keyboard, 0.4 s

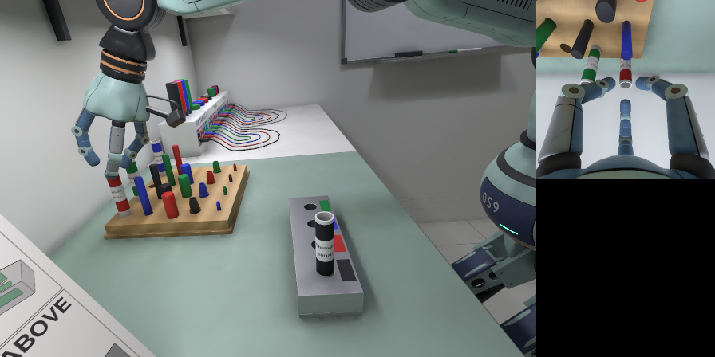R -283 149 446, -43 90 1, -47 -22 -85, 35, tips 0 -25 147, 22 12 146, -22 13 147. Base. Camera 277, -4 41 91, 100 9 0

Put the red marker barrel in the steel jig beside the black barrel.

> a1 f35 x14 thumb 0 9 0 index -7 -4 0 middle 7 -3 0
